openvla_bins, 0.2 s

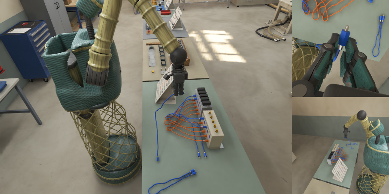R 190 -32 1073, 11 76 64, 4 64 -77, 15. Base. Camera 1141, -5 -76 -65

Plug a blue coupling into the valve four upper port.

146 134 167 128 129 128 0 128 128 128
